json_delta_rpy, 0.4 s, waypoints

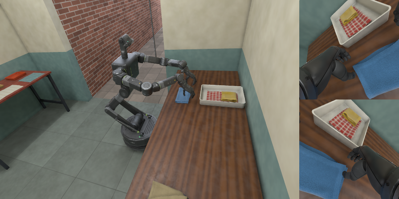R 660 -99 72, -13 5 -99, 99 0 -13, 51, tips 15 14 124, 21 79 125, 4 80 125, -13 80 122, -28 82 109. L 653 120 73, -12 -5 -99, -99 0 12, 51, tips 15 -14 124, 21 -79 125, 4 -80 125, -12 -80 122, -27 -82 109. Base. Camera 826 -1386 986, -33 75 -58, 94 31 -13

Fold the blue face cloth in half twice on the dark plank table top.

{"right": {"position": {"x": -3.8, "y": 5.1, "z": 0.0}, "rotation": {"roll": 0.0, "pitch": -0.7, "yaw": 4.0}, "grip": 0.58, "thumb": {"thumb_x": 0.0, "thumb_y": -3.0, "thumb_z": 0.0}, "index": {"index_x": 0.0, "index_y": 3.0, "index_z": 0.0}, "middle": {"middle_x": 0.0, "middle_y": 1.5, "middle_z": 0.0}, "ring": {"ring_x": 0.0, "ring_y": 3.0, "ring_z": 0.0}, "little": {"little_x": 0.0, "little_y": 3.0, "little_z": 0.0}}, "left": {"position": {"x": -23.7, "y": 8.0, "z": 5.0}, "rotation": {"roll": -0.8, "pitch": -3.6, "yaw": -0.2}, "grip": 0.52, "thumb": {"thumb_x": 0.0, "thumb_y": -1.0, "thumb_z": 0.0}, "index": {"index_x": -0.1, "index_y": 0.0, "index_z": 0.0}, "middle": {"middle_x": 0.0, "middle_y": -0.1, "middle_z": 0.0}, "ring": {"ring_x": 0.0, "ring_y": -0.2, "ring_z": 0.0}, "little": {"little_x": -0.1, "little_y": -0.2, "little_z": 0.0}}, "base": {"forward": -0.2, "left": 0.0, "turn_left": 0.0}}
